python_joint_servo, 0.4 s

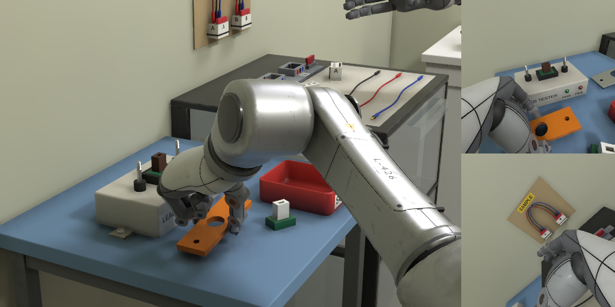R joints 11 43 9 130 61 -53 92, 610 -288 231, 34 93 -11, 92 -35 -14, 104, tips 9 -10 133, 25 112 135, 7 113 135, -11 113 131. L joints 35 46 -29 106 51 -65 51, 696 217 29, -2 -43 -90, -100 4 1, 21, tips 14 -24 134, 17 -74 135, 7 -49 68, -11 -47 60. Torso joints 640. Camera 342 1008 443, 36 -86 -35, -92 -38 -1
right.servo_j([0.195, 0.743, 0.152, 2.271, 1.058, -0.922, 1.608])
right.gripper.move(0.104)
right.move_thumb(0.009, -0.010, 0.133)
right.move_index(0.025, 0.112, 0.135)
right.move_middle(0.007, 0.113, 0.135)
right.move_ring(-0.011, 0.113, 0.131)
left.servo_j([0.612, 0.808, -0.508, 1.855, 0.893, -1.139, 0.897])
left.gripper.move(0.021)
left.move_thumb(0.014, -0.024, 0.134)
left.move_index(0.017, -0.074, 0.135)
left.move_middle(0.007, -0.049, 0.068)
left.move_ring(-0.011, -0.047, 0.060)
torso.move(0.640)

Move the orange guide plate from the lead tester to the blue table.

left.servo_j([0.600, 0.802, -0.511, 1.846, 0.889, -1.121, 0.886])
left.gripper.move(0.006)
left.move_thumb(0.015, -0.040, 0.131)
left.move_index(0.019, -0.059, 0.131)
left.move_middle(0.007, -0.048, 0.068)
left.move_ring(-0.011, -0.046, 0.061)
